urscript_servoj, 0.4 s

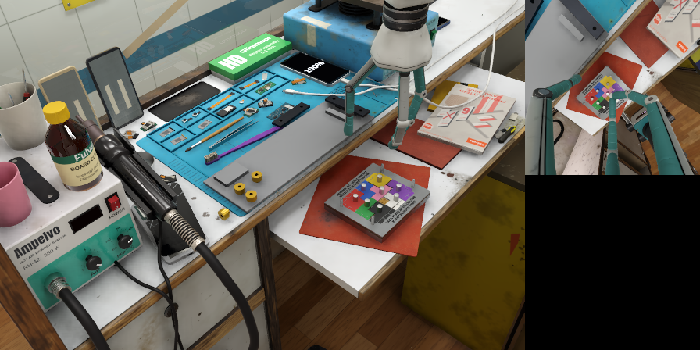R joints 145 37 -106 100 -67 90 44, 587 -91 826, 0 -1 -100, -97 -26 0, 46, tips 0 -75 203, 6 3 200, -6 4 200. Torso joints 77. Base. Camera 235 498 1339, 57 -49 -65, -70 -71 -8
servoj([2.5224, 0.6491, -1.8460, 1.7396, -1.1691, 1.5646, 0.7657])
rq_move(187)
set_thumb([0.000, -0.075, 0.203])
set_index([0.006, 0.003, 0.200])
set_middle([-0.006, 0.004, 0.200])
set_torso([0.077])
set_base([0.000, 0.000, 0.0000])

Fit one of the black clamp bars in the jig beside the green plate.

servoj([2.4781, 0.6566, -1.8967, 1.4423, -1.1825, 1.6191, 0.7221])
rq_move(173)
set_thumb([0.000, -0.092, 0.199])
set_index([0.006, 0.003, 0.199])
set_middle([-0.006, 0.003, 0.200])
set_base([0.000, 0.000, 0.0002])
